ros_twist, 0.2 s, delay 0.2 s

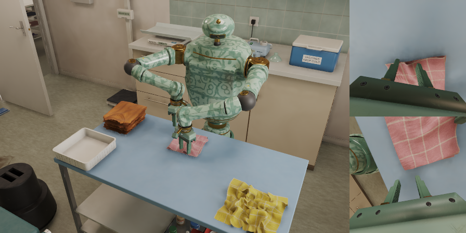R 355 -105 72, 0 0 -100, 100 1 0, 40. L 507 27 35, 0 -1 -100, -34 -94 1, 44. Base. Camera 1613 611 1001, -74 -43 -52, -49 87 -2

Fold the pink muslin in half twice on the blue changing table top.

right_twist: {linear: {x: 0.000, y: 0.000, z: 0.000}, angular: {x: 0.00, y: 0.00, z: 0.00}}
right_gripper: {position: 0.040}
left_twist: {linear: {x: 0.008, y: -0.003, z: -0.033}, angular: {x: -0.06, y: 0.02, z: 0.39}}
left_gripper: {position: 0.060}
cmd_vel: {linear: {x: 0.000, y: 0.000}, angular: {z: 0.00}}
